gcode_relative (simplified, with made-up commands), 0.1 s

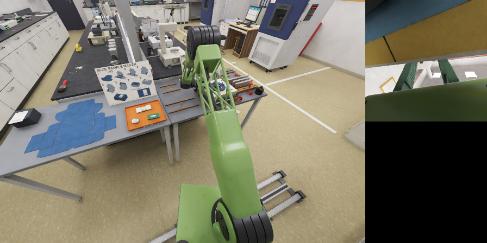R 954 28 119, 20 -95 -24, 98 21 1, 45. Base. Head 5 49. Camera 18 202 704, 66 6 -75, 9 -100 0

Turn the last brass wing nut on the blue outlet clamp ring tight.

G91 G1 X-1.5 Y5.8 Z3.7 A1.4 B1.1 C0.0 S4.7
